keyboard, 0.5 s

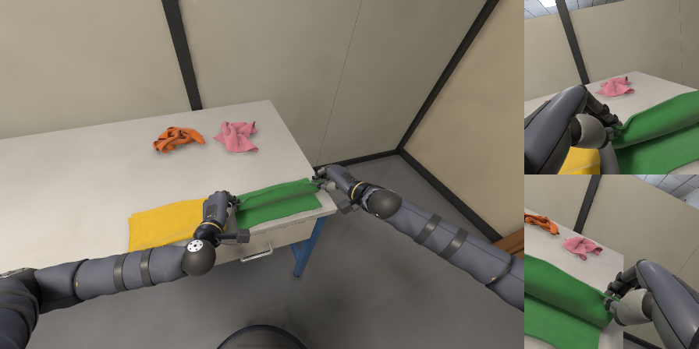R 179 535 441, -40 84 37, -24 -49 84, 0, tips 17 46 121, 20 58 125, 4 55 125, -12 51 121, -27 54 109. L -78 536 363, 35 75 55, 25 49 -83, 0, tips 15 -41 125, 22 -49 125, 4 -49 126, -12 -47 121, -28 -49 109. Base. Head 0 48. Camera 1423, 0 74 67, 100 0 0

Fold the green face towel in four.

R> a12 r42 w41 k7 l2 L> a12 r39 w40 k7 l2
